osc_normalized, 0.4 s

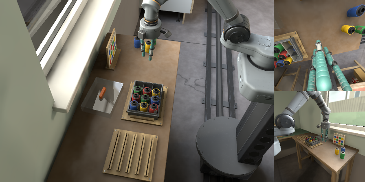R 586 -47 118, 1 1 -100, 50 -87 0, 34. Base. Camera 473 953 1046, 11 -63 -77, -98 -18 1

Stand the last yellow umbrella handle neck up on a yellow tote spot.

[0.083, -0.605, -0.025, -0.007, 0.001, 0.001, 0.47, 0.000, 0.000, 0.000]
